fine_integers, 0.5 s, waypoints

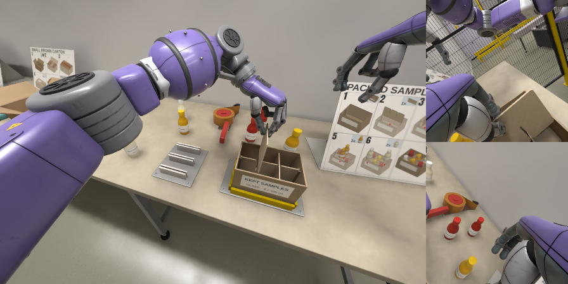R 460 -369 293, 0 0 -100, 100 -3 0, 46, tips 15 16 124, 24 78 125, 6 77 125, -10 40 66. L 466 -189 192, -17 -11 -98, 51 84 -18, 0, tips 16 -43 123, 21 -57 126, 4 -55 126, -10 -41 66. Base. Head -7 41. Camera 182 -11 418, 75 -10 -66, -13 -99 0
46010,-36853,29311,-22492,-21918,-33,4644,1513,1614,12404,2375,7778,12513,600,7738,12493,-1012,4014,6644,46644,-18877,19166,-8247,-28840,2331,0,1598,-4290,12345,2105,-5668,12628,412,-5501,12557,-1006,-4062,6610,0,0,0,-1293,7196

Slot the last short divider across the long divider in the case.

46018,-36829,29316,-22491,-21921,-33,4648,1529,1602,12403,2372,7785,12510,599,7745,12489,-1010,4014,6654,45978,-18486,18494,-8541,-29519,2565,0,1515,-5299,11964,2065,-5080,12430,389,-5033,12269,-1005,-4078,6621,-11,3,0,-1293,7194
